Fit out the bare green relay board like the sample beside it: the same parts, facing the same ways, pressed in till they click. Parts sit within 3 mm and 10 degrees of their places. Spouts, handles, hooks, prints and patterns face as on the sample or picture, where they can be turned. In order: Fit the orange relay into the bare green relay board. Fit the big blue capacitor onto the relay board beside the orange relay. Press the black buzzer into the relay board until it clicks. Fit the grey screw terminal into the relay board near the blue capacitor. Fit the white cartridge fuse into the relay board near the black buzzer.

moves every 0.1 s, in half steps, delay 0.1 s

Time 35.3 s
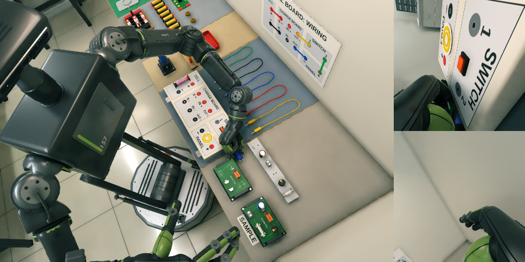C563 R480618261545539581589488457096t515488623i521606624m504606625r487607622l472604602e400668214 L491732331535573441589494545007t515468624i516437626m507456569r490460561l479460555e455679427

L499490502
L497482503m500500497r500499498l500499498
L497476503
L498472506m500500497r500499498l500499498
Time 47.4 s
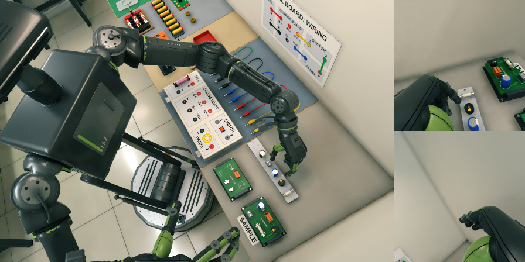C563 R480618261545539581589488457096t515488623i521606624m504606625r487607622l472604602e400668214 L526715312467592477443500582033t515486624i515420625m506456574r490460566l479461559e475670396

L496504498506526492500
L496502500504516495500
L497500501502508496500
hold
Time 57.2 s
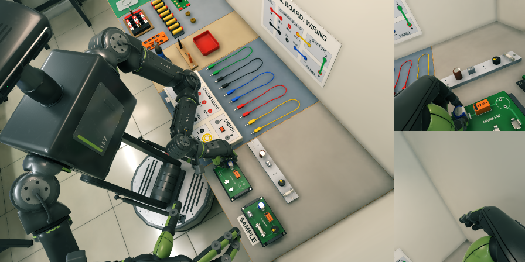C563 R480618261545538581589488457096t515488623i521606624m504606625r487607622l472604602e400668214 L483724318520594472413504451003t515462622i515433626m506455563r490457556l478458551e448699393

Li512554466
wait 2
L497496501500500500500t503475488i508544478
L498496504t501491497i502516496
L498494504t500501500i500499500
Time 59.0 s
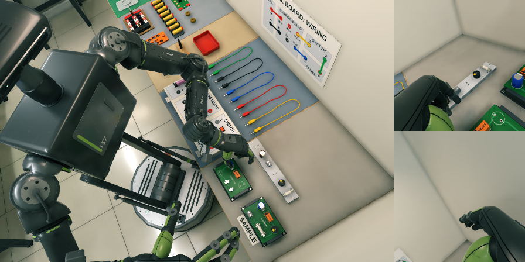C563 R480618261545538581589488457096t515488623i521606624m504606625r487607622l472604602e400668214 L495716316506594467401503490034t515487624i515419625m506457574r490459564l478460558e458689403

L563496483499538502500e531464509
L566498482499538502500r500501501e532464501
L569500481500538500500
L562502481500538500500
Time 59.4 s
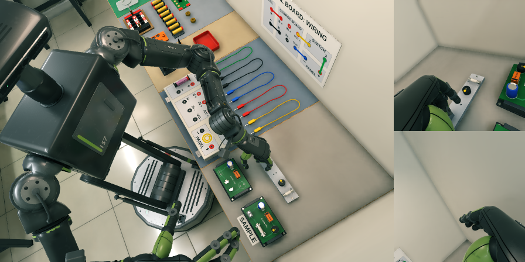C563 R480618261545539581589488457096t515488623i521606624m504606625r487607622l472604602e400668214 L509716312494594467402501520034t515487624i515419625m506456574r490459565l479461559e465681405

L558502481499538502500
L552504485499538502500
L546506484500538500500
L538506486500538500500
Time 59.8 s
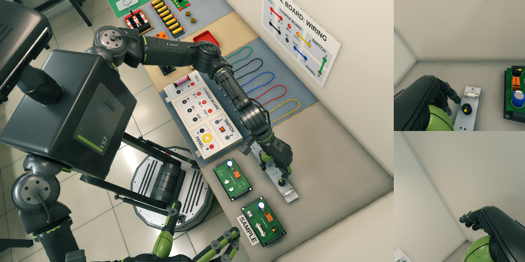C563 R480618261545539581589488457096t515488623i521606624m504606625r487607622l472604602e400668214 L522716307484594470412500547034t515487624i515419625m506456574r490460566l479461559e471674401

L531506489500536500500
L521510491501530498500
L512512492501522498500
L506506496500514500500
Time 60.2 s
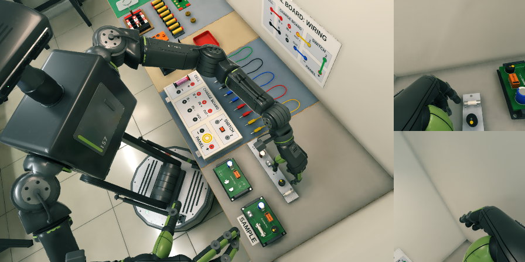C563 R480618261545539581589488457096t515488623i521606624m504606625r487607622l472604602e400668214 L529719304477594475427500568034t515487624i515419625m506456574r490460566l479461559e475670392

hold
hold
hold
hold
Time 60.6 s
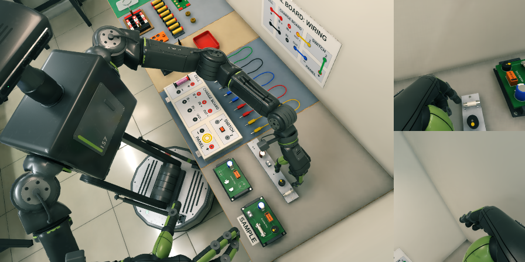C563 R480618261545538581589488457096t515488623i521606624m504606625r487607622l472604602e400668214 L530719304475594476431500573034t515487624i515419625m506456574r490460566l479461559e476670389

hold
L498500504
hold
hold
hold
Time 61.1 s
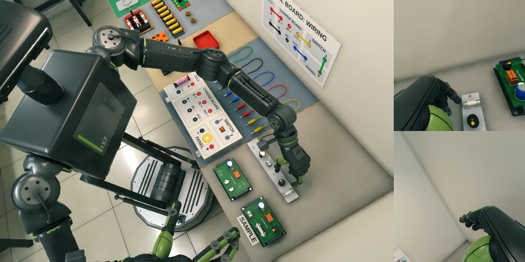C563 R480618261545539581589488457096t515488623i521606624m504606625r487607622l472604602e400668214 L530720304475594476431500573034t515487624i515419625m506456574r490460566l479461559e476670389

L496510498t500495500i500505500
L493522495
L490528494i500505500
L490526494t500496500i500505500
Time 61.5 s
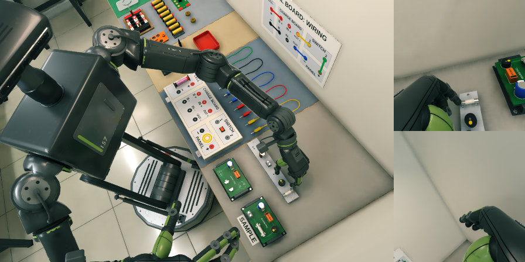C563 R480618261545539581589488457096t515488623i521606624m504606625r487607622l472604602e400668214 L530723303475594476431500573028t515483624i515424625m506456574r490460566l479461559e475671388

L492522494t500496500i500505500
L493518497t500496500i500505500
L496512500t500496500i500505500
L497506501t500496500i500504500
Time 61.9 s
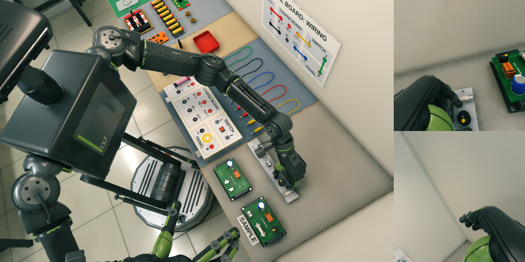C563 R480618261545538581589488457096t515488623i521606624m504606625r487607622l472604602e400668214 L528729302475594476431500573021t515479625i515429625m506456574r490460566l479461559e474674386

Lt500495500i500505500
Lt500495500i500505500
Lt500495500i500505500
Lt500495500i500505500
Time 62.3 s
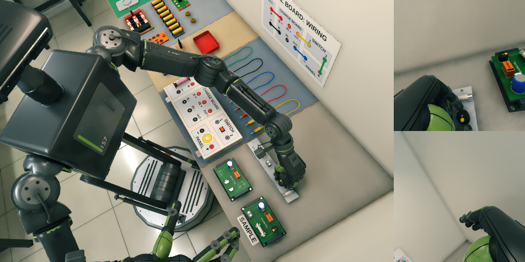C563 R480618261545538581589488457096t515488623i521606624m504606625r487607622l472604602e400668214 L528729302475594476431500573013t515473625i515435625m506456574r490460566l479461559e473674386

Lt500495500i500505500
Lt500497499i500503499
Lt501491497i502509497m500500498r500499498l500500499
Lt501485495i502515495m500500497r500500497l500500497
L497496501t502483494i503516494m500500497
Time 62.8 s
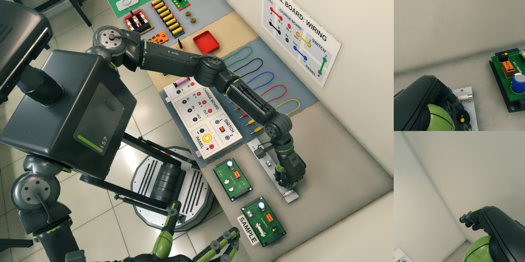C563 R480618261545538581589488457096t515488623i521606624m504606625r487607622l472604602e400668214 L528729301475594476431500573010t515471624i515437625m506456574r490460565l479461559e473674386

L497492501t502483495i503517495m500500497r500500497
L499486502t501483495m500500497r500500497l501499498
L499480502m500500497l501499498
L497480503500496500500i502517494m500500497r500500497l501499498
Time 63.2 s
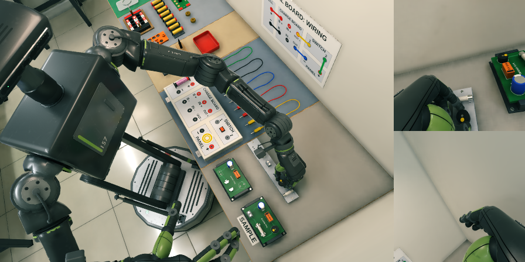C563 R480618261545538581589488457096t515488623i521606624m504606625r487607622l472604602e400668214 L528728301475594476431500573008t515470624i516438626m507456570r490460562l479460556e474674386

L494482504502490501500
L490484502500480500500t502483495m500500497r500499497l500500498
L486484503499470497500e498502525
L480488502501466498500m500500497r500499498l500500498e495502526
